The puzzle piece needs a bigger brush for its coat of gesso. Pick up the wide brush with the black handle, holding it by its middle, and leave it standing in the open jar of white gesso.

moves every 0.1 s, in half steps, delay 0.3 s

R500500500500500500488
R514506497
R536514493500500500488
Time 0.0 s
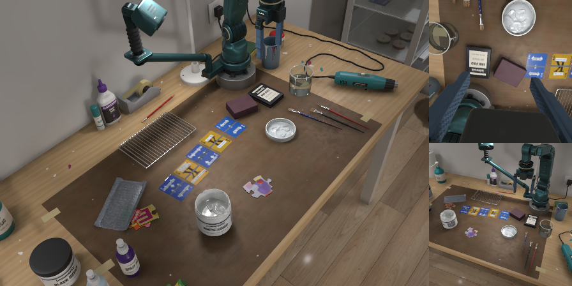C546 R531672514500600500433500426080

R564528488499500498500
R590542483497498497489
R604556480
R609566478497498497488
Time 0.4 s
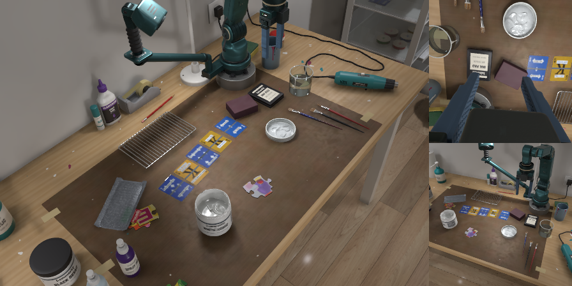C546 R536674513500600500433500426056

R607574478
R604580480498498494488
R599586479498498494500
R593592480498498494500
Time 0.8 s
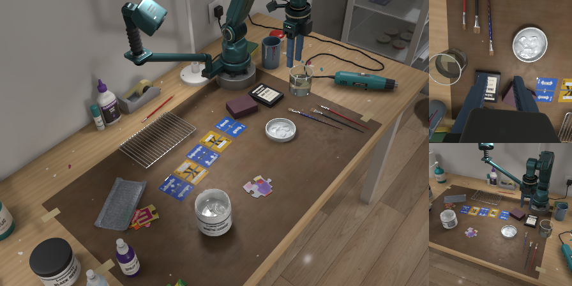C546 R554685509501600498434499425033

R586598480496498495500
R580604480
R572604481496500495500
R564598482
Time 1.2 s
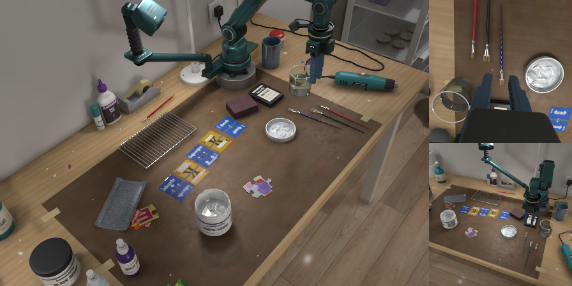C546 R570700506503600497435500424021

R550584485
R538568488499498496500
R525546493
hold
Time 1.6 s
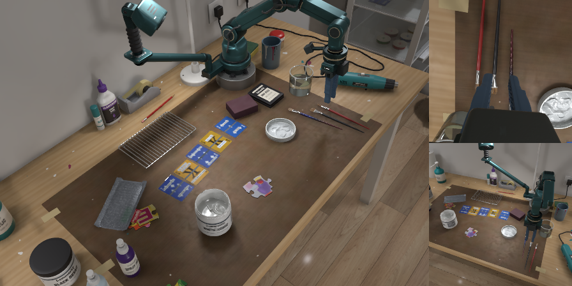C546 R581717503504600496435500424021

R506510498
hold
hold
hold
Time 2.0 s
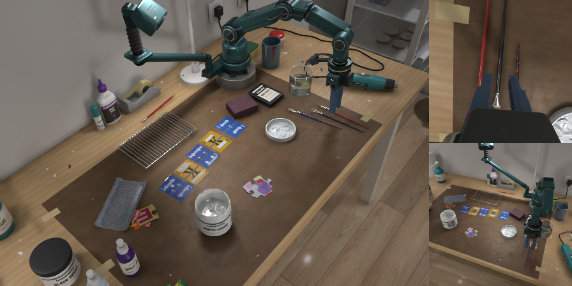C546 R585723502505600496436500424021

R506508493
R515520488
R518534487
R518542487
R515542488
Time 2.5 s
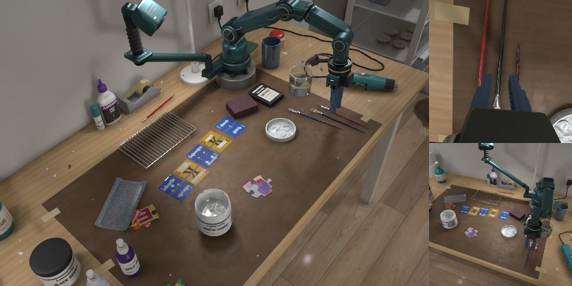C546 R585724502506600496436500423021

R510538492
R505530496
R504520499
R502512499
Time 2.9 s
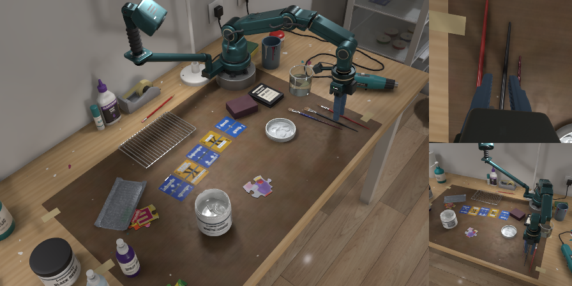C546 R588730500505600496436500423021

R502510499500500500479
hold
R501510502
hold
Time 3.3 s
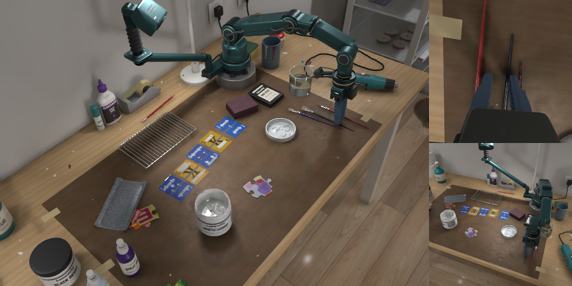C546 R588733499505600495436500424021

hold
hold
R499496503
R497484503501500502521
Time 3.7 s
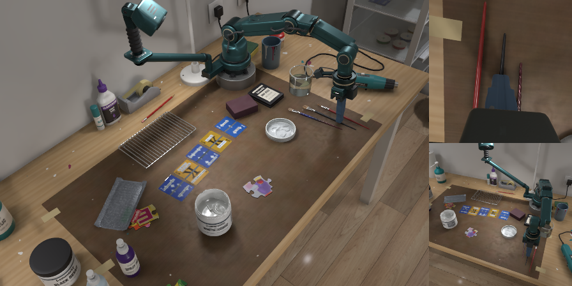C546 R589733499506600495436500424000

R487474511
R476470522
R471480526
R474490523
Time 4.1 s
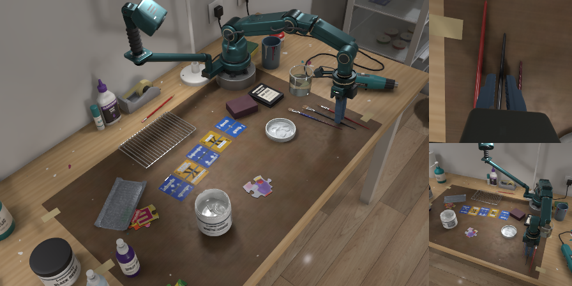C546 R588731500505600495436500424021

R482496515
hold
hold
hold
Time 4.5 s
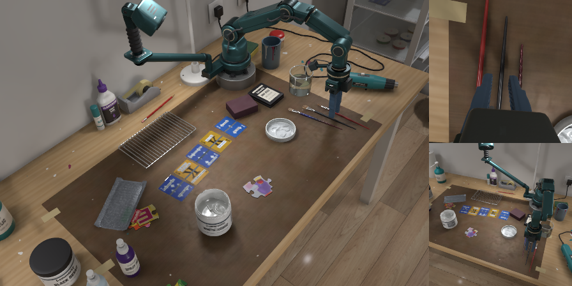C546 R584728504505600495436500424021

hold
R499514498500498500500
R499528496
R499534496
R499530498
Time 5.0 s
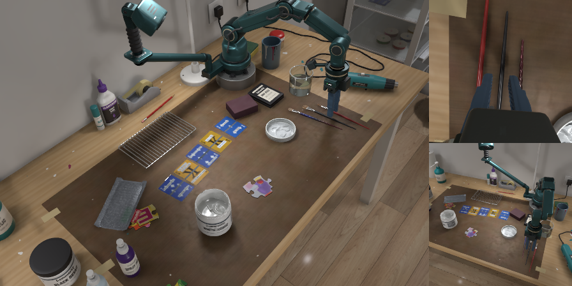C546 R583728504505600495436500423021

R499520498
R499512498
R500506500
hold
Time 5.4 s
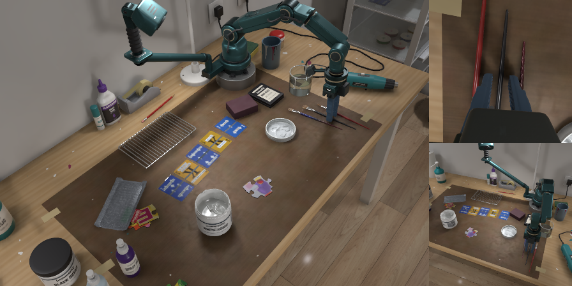C546 R583734503505600496436500423021

R500502500500498500479
hold
hold
hold
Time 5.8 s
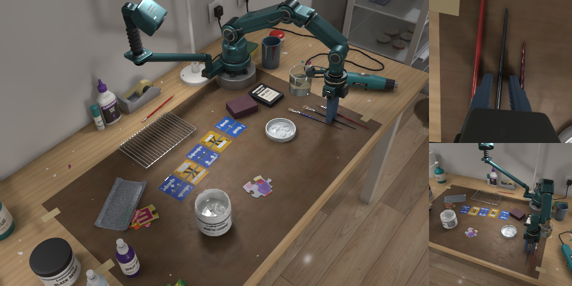C546 R583734503505600496436500423012

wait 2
R503478497498502494500
R506450489495504491500
R509416469489508483500
R509398445484512476500
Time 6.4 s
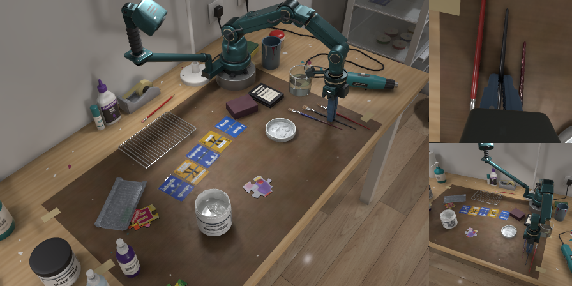C546 R583734503505600496437500422006

R504398421478516470500
R497410403475520467500
R488424389473522468500
R479432382471524468500
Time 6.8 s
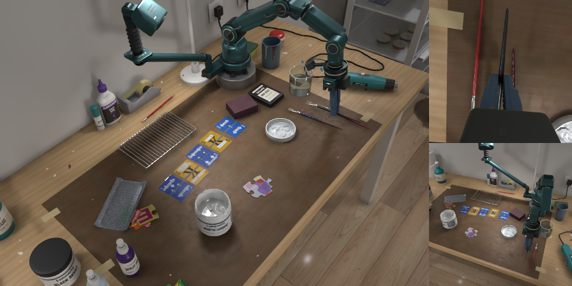C546 R584720497516598489433502426006

R470440377470524471500
R460444374468526473500
R451448371467526476500
R441450373465526477500
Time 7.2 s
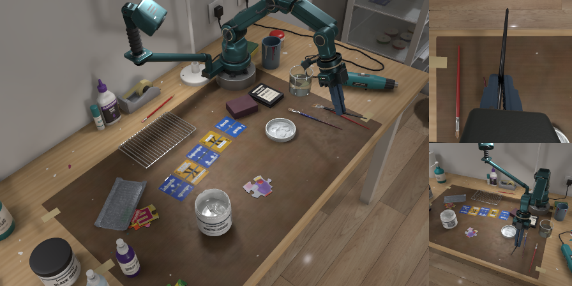C546 R582707479531590471425505434006

R431454376464526479500
R425456381465526481500
R416458386466526483500
R409458391466526485500
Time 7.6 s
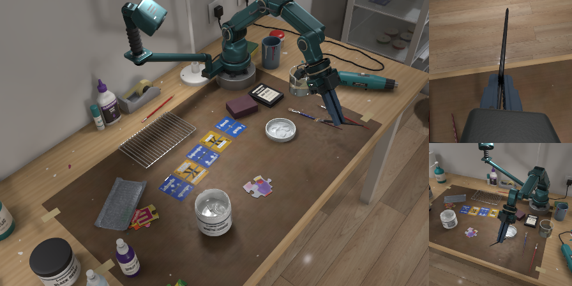C546 R574698457538578450416505445006

R401460397465526488500
R396462401466528489500
R389464410466528489500
R382466416467526491500
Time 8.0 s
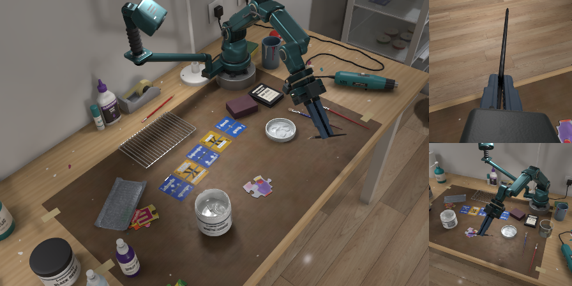C546 R560691437536562430410505457006

R376468423467526493500
R370470430466526496500
R365474438466526496500
R360478446467526498500
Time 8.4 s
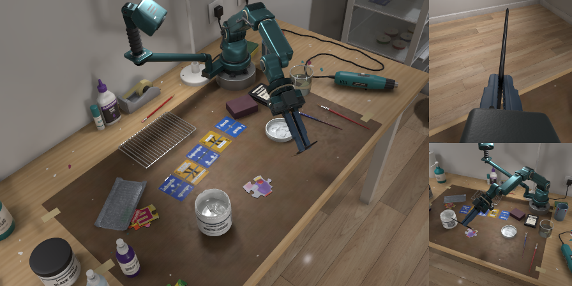C546 R541685422527544415404503471006

R357482456467526498500
R355486463468526499500
R361492472470526501500
R371500481473526502500
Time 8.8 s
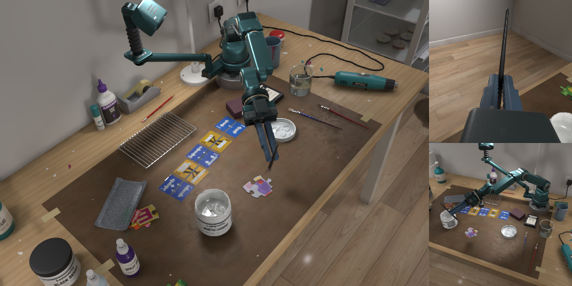C546 R519680412514526405401501486006

R391506488478522500500
R414510494483516500500
R445508497489510500500
hold
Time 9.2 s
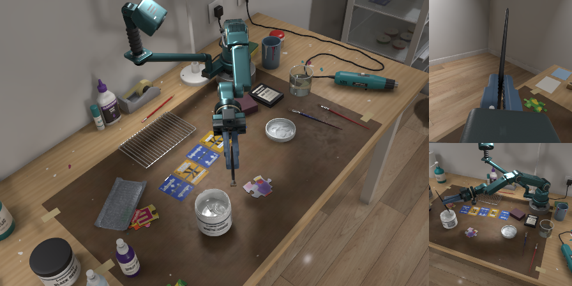C546 R496679407500509400400500500006

R491502499498502501500
hold
hold
hold
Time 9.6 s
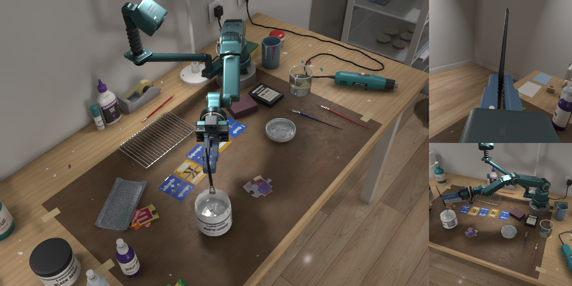C546 R487680406494503400400500506006

R501518502
R501538502502500499500
R500562500508500499500
R499576496515500499500
R498586494521500498500
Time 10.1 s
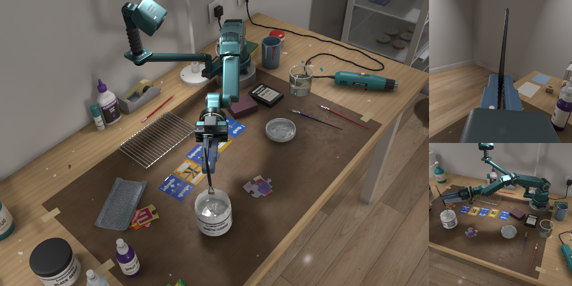C546 R487682406494503400400500506006

R498590494523500500500
R499582498521500498500
R498572501517500500500
R499552503513500499500
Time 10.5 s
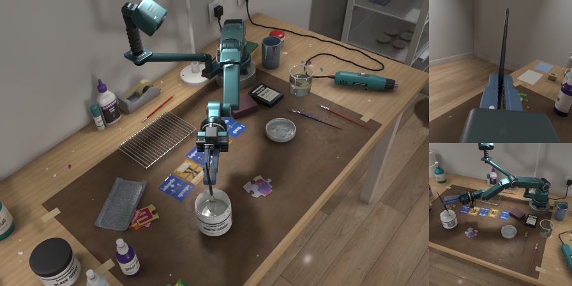C546 R486695406494511401400500506006

R499534503
hold
hold
hold
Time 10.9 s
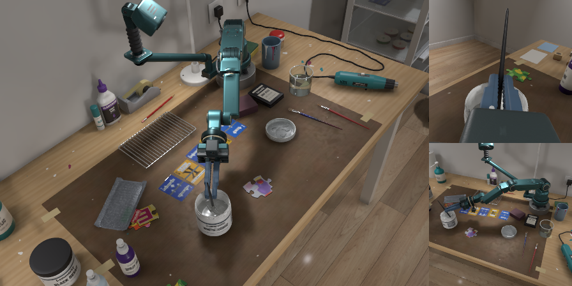C546 R486706406494521402400500506006

hold
hold
hold
R500500500500500500514
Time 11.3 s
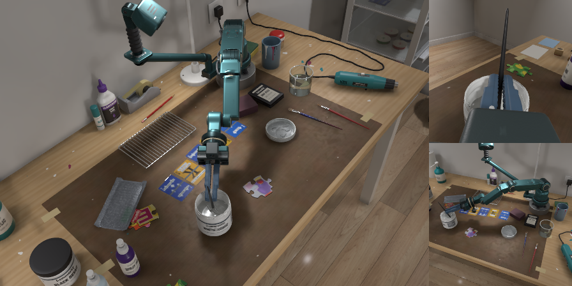C546 R486707406494522403400500506006

hold
hold
hold
R501500502
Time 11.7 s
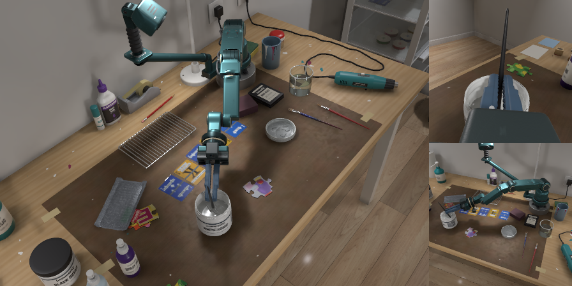C546 R486707406494522403400500506020

R502490516
R503476535500500500530
R504454554
R505438569500500500540
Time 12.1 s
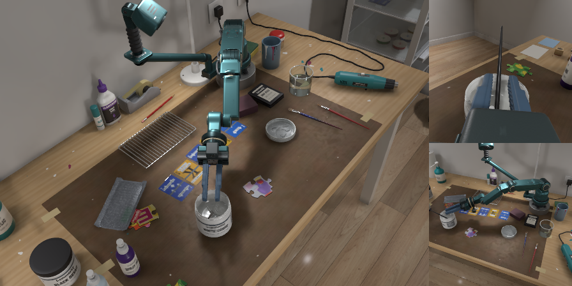C546 R486707406494522403400500506020

R504430567500500500530
R503430559
R502448540
hold
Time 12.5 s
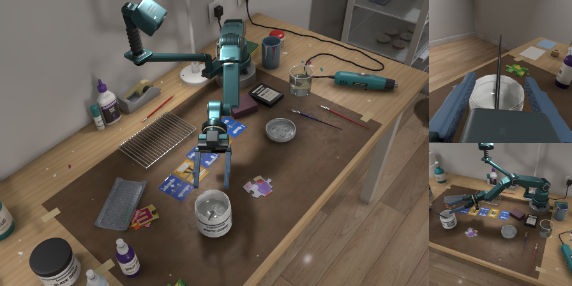C546 R487700415494522403400500506080

hold
hold
hold
hold
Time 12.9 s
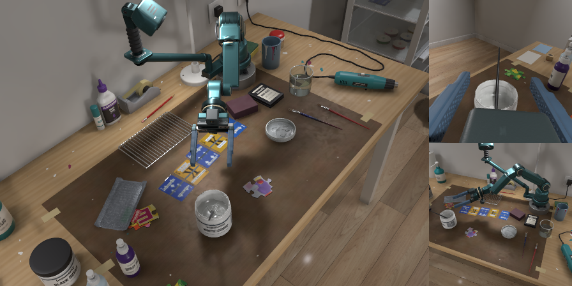C546 R487692422494522403400500506080

hold
hold
hold
hold
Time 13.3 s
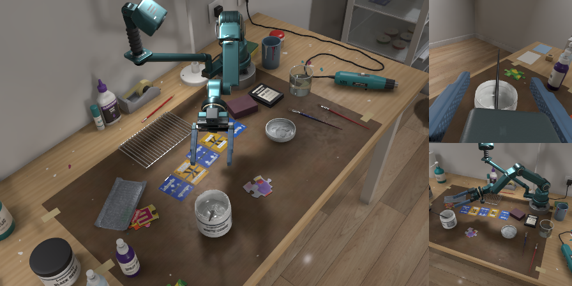C546 R487692422494522403400500506080

hold
hold
hold
hold
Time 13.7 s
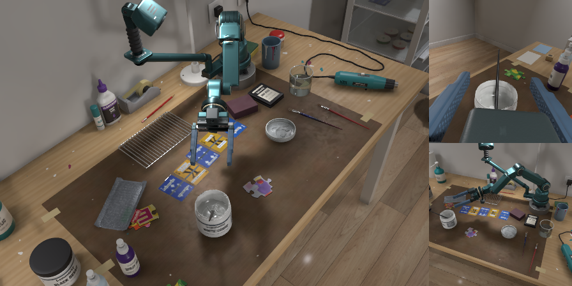C546 R487692422494522403400500506080

hold
hold
hold
hold
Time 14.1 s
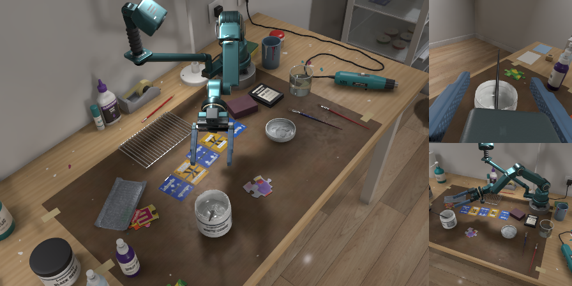C546 R487692422494522403400500506080

hold
hold
hold
hold
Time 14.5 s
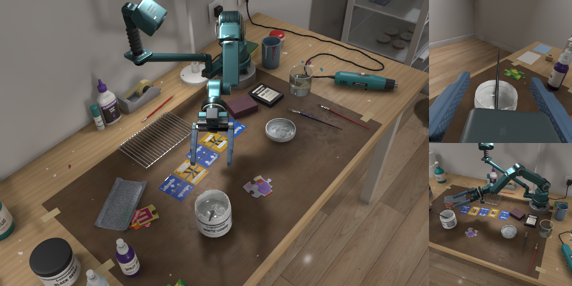C546 R487692422494522403400500506080

done
